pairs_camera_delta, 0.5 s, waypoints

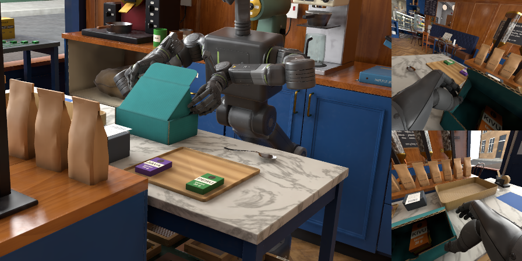R -182 -162 2045, 3 91 -41, -97 -8 -24, 76, tips 15 0 125, 21 95 126, 4 89 126, -12 90 122, -28 95 107. L -16 -84 1900, -77 60 -21, -36 -14 92, 2, tips 15 -38 125, 21 -58 127, 4 -52 125, -12 -49 121, -28 -51 109. Base. Camera 603, 5 -95 -30

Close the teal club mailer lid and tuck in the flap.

R: position x=-28 y=-77 z=-19 rotation rx=+15.4 ry=-14.5 rz=-0.9 grip=+20 thumb thumb_x=+0 thumb_y=-13 thumb_z=-2 index index_x=+0 index_y=+11 index_z=-1 middle middle_x=+0 middle_y=+18 middle_z=-1 ring ring_x=+0 ring_y=+17 ring_z=-1 little little_x=+0 little_y=+10 little_z=-5 | L: position x=+0 y=+5 z=+3 rotation rx=+0.6 ry=+0.6 rz=-0.7 grip=-2 thumb thumb_x=+1 thumb_y=-12 thumb_z=-4 index index_x=-1 index_y=+13 index_z=-5 middle middle_x=+0 middle_y=+1 middle_z=-1 ring ring_x=-1 ring_y=-1 ring_z=+0 little little_x=+0 little_y=+0 little_z=+0 | base forward=+0 left=+0 turn_left=+0.0
